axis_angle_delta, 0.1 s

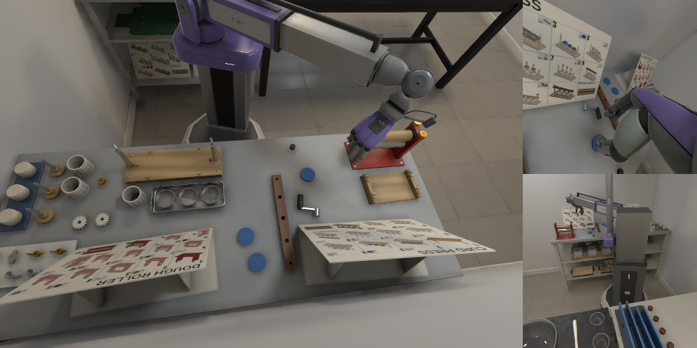R 509 591 1088, 0 0 -100, 77 -64 0, 36, tips 15 22 122, 24 73 123, 6 73 123, -9 31 78, -18 32 70. Base. Camera 933 317 1705, -44 -1 -90, -16 98 7

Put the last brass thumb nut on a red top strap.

position: 5.1 -4.9 -1.2; rotation: -0.08 -0.12 -0.99 5.1; gripper: 3.6; thumb: 0.0 0.0 0.0; index: 0.0 0.0 0.0; middle: 0.0 0.0 0.0; ring: 0.0 -0.1 -0.1; little: 0.0 0.0 0.0
base: 0.0 0.0 0.0
